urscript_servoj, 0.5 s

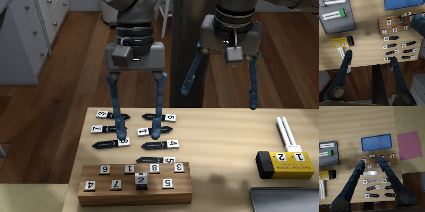R joints 91 7 -93 80 -132 84 -153, 629 98 200, 38 18 -91, 43 -90 0, 46. L joints 77 46 -69 111 133 -131 116, 487 213 215, 0 0 -100, 10 -99 0, 124. Camera 967 286 636, -66 -28 -69, -40 92 0
servoj([1.5888, 0.1243, -1.6226, 1.4004, -2.3059, 1.4703, -2.6665]) # right
rq_move(160) # right
servoj([1.3469, 0.8076, -1.2027, 1.9364, 2.3285, -2.2864, 2.0250]) # left
rq_move(0) # left

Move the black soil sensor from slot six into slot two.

halt
